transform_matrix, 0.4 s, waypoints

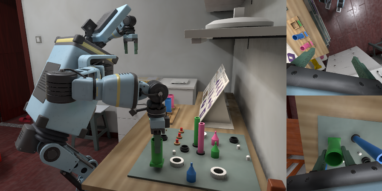R 91 -615 100, 0 0 -100, 59 81 0, 41. L 484 119 403, 0 0 -100, 0 100 0, 110. Base. Camera -384 -1179 476, 58 78 -24, 80 -60 -3
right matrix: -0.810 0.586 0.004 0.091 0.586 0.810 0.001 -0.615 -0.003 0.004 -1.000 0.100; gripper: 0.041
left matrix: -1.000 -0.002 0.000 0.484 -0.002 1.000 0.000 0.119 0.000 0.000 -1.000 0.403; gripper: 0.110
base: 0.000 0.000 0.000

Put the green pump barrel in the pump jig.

right matrix: -0.799 0.601 0.003 0.232 0.601 0.799 0.001 -0.563 -0.002 0.002 -1.000 0.121; gripper: 0.001
left matrix: -1.000 -0.003 -0.001 0.484 -0.003 1.000 -0.001 0.120 0.001 -0.001 -1.000 0.403
